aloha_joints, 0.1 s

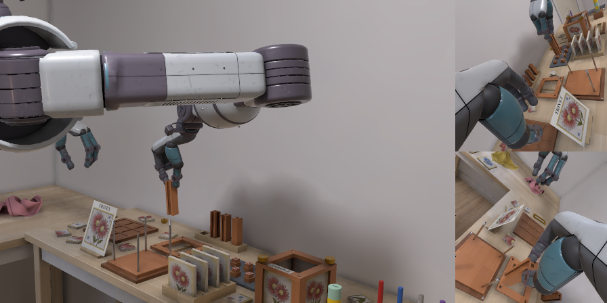R joints 102 27 -105 108 92 -38 -20, 558 140 260, 15 2 -99, -10 100 1, 6, tips 21 40 153, 24 77 155, 9 56 78. L joints 133 111 -129 121 104 -51 -40, 434 473 272, 13 -12 -98, -71 68 -17, 36, tips 22 -30 153, 34 -86 155, 9 -86 154. Torso joints 562. Base. Camera -369 -1225 652, 63 76 -18, 77 -64 2
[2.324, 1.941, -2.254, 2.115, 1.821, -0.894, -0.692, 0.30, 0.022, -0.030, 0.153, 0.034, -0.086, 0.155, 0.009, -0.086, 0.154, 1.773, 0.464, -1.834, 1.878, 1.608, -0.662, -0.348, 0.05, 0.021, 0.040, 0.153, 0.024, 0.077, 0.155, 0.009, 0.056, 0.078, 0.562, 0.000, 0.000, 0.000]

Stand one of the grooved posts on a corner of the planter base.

[2.325, 1.939, -2.253, 2.113, 1.821, -0.894, -0.692, 0.31, 0.022, -0.030, 0.153, 0.034, -0.086, 0.155, 0.009, -0.086, 0.154, 1.778, 0.481, -1.839, 1.906, 1.604, -0.664, -0.334, 0.00, 0.023, 0.055, 0.148, 0.026, 0.062, 0.150, 0.009, 0.056, 0.078, 0.561, 0.000, 0.000, 0.000]
